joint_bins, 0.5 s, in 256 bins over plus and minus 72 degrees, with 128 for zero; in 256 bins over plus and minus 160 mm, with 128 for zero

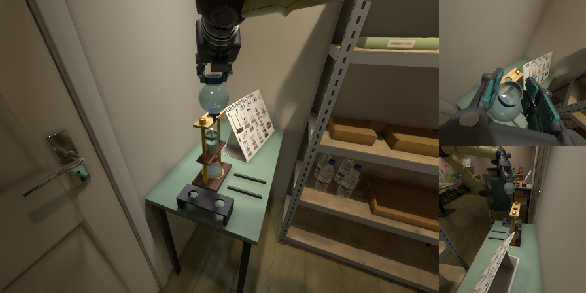R joints 156 33 66 120 89 66 82, 634 -13 1188, 82 7 -58, 9 -100 1, 45. Torso joints 404. Head -3 33. Camera 139 -5 1273, 84 -4 -54, -5 -100 0

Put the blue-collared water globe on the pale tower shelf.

119 123 124 113 123 122 121 81 128 128 128
